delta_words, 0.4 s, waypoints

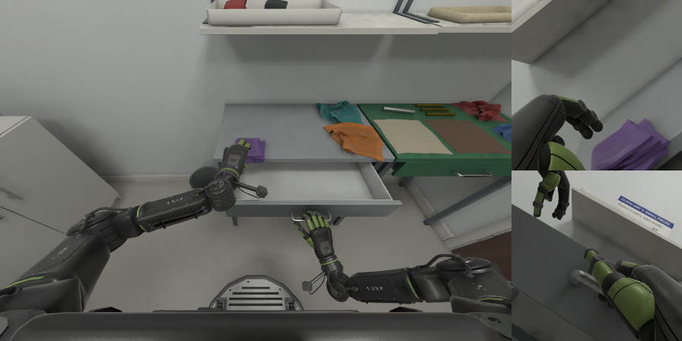R 183 631 271, -28 41 87, -12 -91 39, 0, tips 64 96 80, 23 81 105, 4 84 111, -13 79 105, -31 68 92. L -39 448 434, 11 74 66, -13 67 -73, 65, tips 15 -7 124, 24 -87 125, 7 -87 125, -10 -40 66, -21 -39 59. Base. Head 0 50. Camera 1281, 0 77 64, 100 0 0

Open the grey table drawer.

R down 1 near 10 tipaway 0t500500499i500495497m500500500r500500500l499500499 L right 0 tipaway 0 open 1t500500500i500500500m500501500r500500500l500500498 B501500500 E500499
